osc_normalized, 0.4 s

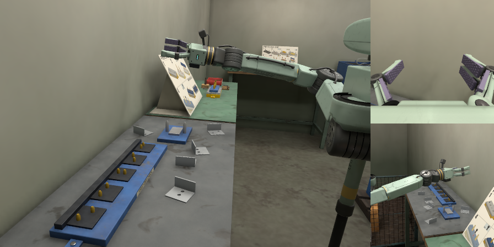R 754 -308 307, 99 3 13, 0 -98 17, 120. Camera 660 678 364, 1 -95 -32, -100 -2 3

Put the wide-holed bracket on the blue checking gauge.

[-0.006, 0.289, -0.442, -0.125, 0.197, 0.427, -1.00]
